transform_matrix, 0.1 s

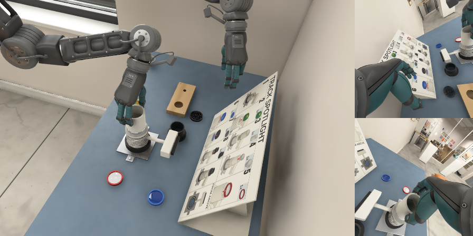R 511 -123 151, 1 1 -100, 7 -100 -1, 52, tips 16 11 124, 24 79 125, 6 78 125, -10 43 56. L 679 135 202, -2 3 -100, -62 79 3, 71, tips 15 -4 125, 23 -90 126, 6 -90 126, -10 -40 66. Base. Camera 893 -536 788, -32 56 -76, 84 54 4
right matrix: 0.997 0.071 0.005 0.511 0.071 -0.997 0.007 -0.123 0.006 -0.006 -1.000 0.151; gripper: 0.052; thumb: 0.016 0.011 0.124; index: 0.024 0.079 0.125; middle: 0.006 0.078 0.125; ring: -0.010 0.043 0.056
left matrix: -0.788 -0.615 -0.023 0.679 -0.616 0.787 0.026 0.135 0.002 0.035 -0.999 0.202; gripper: 0.071; thumb: 0.015 -0.004 0.125; index: 0.023 -0.090 0.126; middle: 0.006 -0.090 0.126; ring: -0.010 -0.040 0.066
base: 0.000 0.000 0.000

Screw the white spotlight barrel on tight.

right matrix: 0.997 0.079 0.006 0.511 0.079 -0.997 0.006 -0.125 0.006 -0.006 -1.000 0.151; gripper: 0.055; thumb: 0.016 0.009 0.124; index: 0.024 0.081 0.125; middle: 0.006 0.080 0.125
left matrix: -0.788 -0.615 -0.023 0.678 -0.616 0.787 0.026 0.135 0.002 0.035 -0.999 0.202; thumb: 0.015 -0.005 0.125; index: 0.024 -0.090 0.126; middle: 0.007 -0.091 0.126
